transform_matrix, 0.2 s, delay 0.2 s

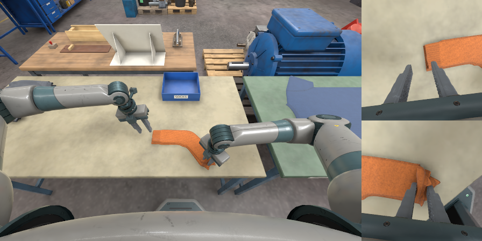R 374 -133 15, 3 2 -100, -81 -58 -4, 24. L 511 184 83, 0 -17 -98, 1 -98 17, 44. Base. Head 0 54. Camera 127 0 704, 58 0 -81, 0 -100 0
right matrix: 0.583 -0.812 0.032 0.374 -0.812 -0.583 0.024 -0.133 0.000 -0.040 -0.999 0.015; gripper: 0.024
left matrix: 1.000 0.013 0.002 0.511 0.013 -0.985 -0.173 0.184 0.000 0.173 -0.985 0.083; gripper: 0.044
base: 0.000 0.000 0.000
head: -0.001 0.948

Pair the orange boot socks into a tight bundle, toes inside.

right matrix: 0.584 -0.811 0.032 0.381 -0.812 -0.583 0.023 -0.129 0.000 -0.039 -0.999 0.012; gripper: 0.012
